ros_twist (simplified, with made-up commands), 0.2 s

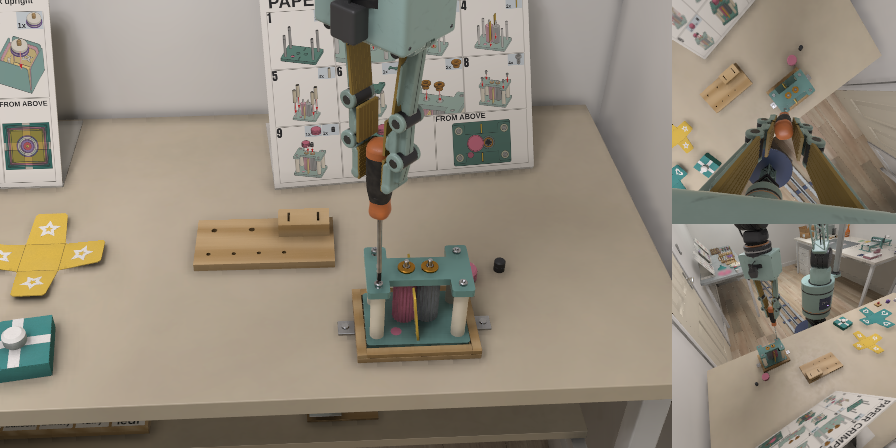R 495 -594 288, 0 0 -100, -73 -69 0, 30. Base. Camera -322 -510 869, 77 -3 -63, -5 -100 0

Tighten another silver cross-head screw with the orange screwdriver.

twist: {linear: {x: -0.004, y: 0.002, z: 0.001}, angular: {x: 0.00, y: -0.01, z: 1.54}}
gripper: {position: 0.020}
cmd_vel: {linear: {x: 0.000, y: 0.000}, angular: {z: 0.00}}
